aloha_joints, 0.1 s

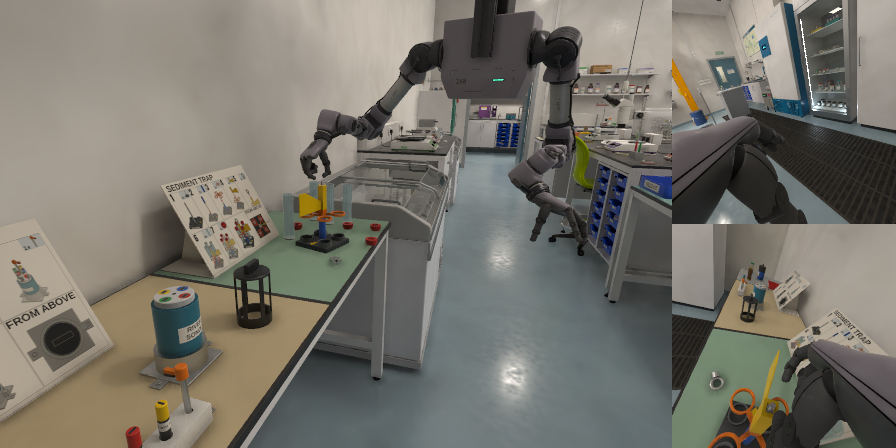R joints -11 42 115 32 -62 36, 448 -412 1037, 2 21 -98, 97 -23 -3, 23, tips 15 20 108, 23 72 110, 5 44 74, -11 40 66, -27 37 59. L joints -29 4 122 134 67 -82, 325 315 931, 44 12 -89, -16 -96 -21, 96, tips 15 12 123, 26 -105 124, 5 -106 125, -16 -106 122, -40 -102 103. Torso joints 629. Base. Camera 1521 395 1284, -79 -54 -29, -57 82 0
[-0.512, 0.062, 2.137, 2.342, 1.164, -1.439, 1.00, 0.015, 0.012, 0.123, 0.026, -0.105, 0.124, 0.005, -0.106, 0.125, -0.016, -0.106, 0.122, -0.040, -0.102, 0.103, -0.189, 0.738, 2.015, 0.566, -1.089, 0.637, 0.24, 0.015, 0.020, 0.108, 0.023, 0.072, 0.110, 0.005, 0.044, 0.074, -0.011, 0.040, 0.066, -0.027, 0.037, 0.059, 0.629, 0.000, 0.000, 0.000]

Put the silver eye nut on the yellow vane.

[-0.511, 0.066, 2.138, 2.344, 1.166, -1.438, 1.00, 0.015, 0.012, 0.123, 0.026, -0.105, 0.124, 0.005, -0.106, 0.125, -0.016, -0.106, 0.122, -0.040, -0.102, 0.103, -0.010, 0.487, 1.987, 0.334, -1.361, 0.620, 0.23, 0.016, 0.020, 0.108, 0.023, 0.072, 0.110, 0.005, 0.044, 0.074, -0.011, 0.040, 0.065, -0.027, 0.038, 0.059, 0.629, 0.000, 0.000, 0.000]
